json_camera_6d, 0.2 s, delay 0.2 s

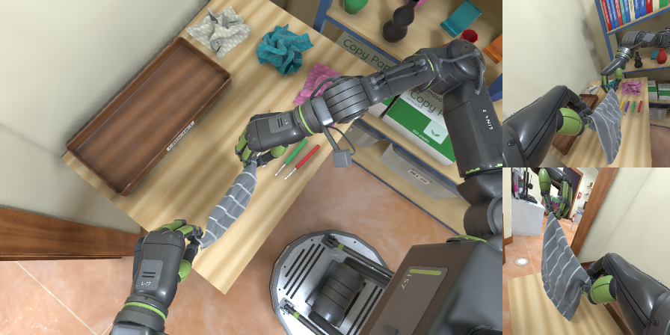R 5 -8 700, -30 50 81, -95 -5 -31, 0, tips 16 44 122, 21 57 125, 4 54 124, -13 52 122, -27 53 109. L -96 121 581, 27 -10 96, 6 99 9, 0, tips 15 -43 123, 20 -55 125, 5 -49 124, -13 -47 122, -28 -50 109. Base. Camera 933, 1 -25 -97
{"right": {"position": [0.005, -0.008, 0.700], "rotation": [0.115, 0.864, -0.489, -0.948, -0.052, -0.314], "gripper": 0.000, "thumb": [0.016, 0.044, 0.122], "index": [0.021, 0.057, 0.125], "middle": [0.004, 0.054, 0.124], "ring": [-0.013, 0.052, 0.122], "little": [-0.027, 0.053, 0.109]}, "left": {"position": [-0.096, 0.121, 0.581], "rotation": [0.961, -0.032, -0.276, 0.060, 0.994, 0.092], "gripper": 0.000, "thumb": [0.015, -0.043, 0.123], "index": [0.020, -0.055, 0.125], "middle": [0.005, -0.049, 0.124], "ring": [-0.013, -0.047, 0.122], "little": [-0.028, -0.050, 0.109]}, "base": [0.000, 0.000, 0.000]}

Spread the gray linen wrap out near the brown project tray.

{"right": {"position": [0.024, -0.012, 0.666], "rotation": [-0.065, 0.905, -0.421, -0.934, -0.203, -0.293], "gripper": 0.000, "thumb": [0.017, 0.052, 0.119], "index": [0.020, 0.049, 0.122], "middle": [0.004, 0.054, 0.124], "ring": [-0.013, 0.052, 0.122], "little": [-0.027, 0.054, 0.109]}, "left": {"position": [-0.094, 0.138, 0.586], "rotation": [0.945, -0.256, -0.203, 0.281, 0.954, 0.107], "gripper": 0.000, "thumb": [0.016, -0.054, 0.120], "index": [0.020, -0.048, 0.123], "middle": [0.004, -0.047, 0.123], "ring": [-0.013, -0.048, 0.122], "little": [-0.028, -0.050, 0.109]}, "base": [0.000, 0.000, 0.000]}
